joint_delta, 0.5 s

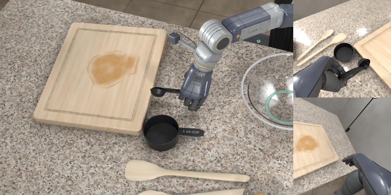R joints 6 100 -64 67 57 -97 53, 592 2 256, 0 0 -100, 100 0 0, 96, tips 15 -12 123, 21 106 124, 4 106 125, -13 107 122, -28 104 102. L joints 60 89 -76 53 81 -77 48, 593 482 105, 1 -46 -89, -63 -69 35, 8, tips 16 -39 124, 21 -62 126, 4 -60 126, -13 -86 122, -29 -93 108. Torso joints 545. Camera 905 1315 1264, -14 -59 -80, -93 36 -11

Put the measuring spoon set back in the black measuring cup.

L449519504424497441638492t500497499i500503499m500501500r500500500l500500500
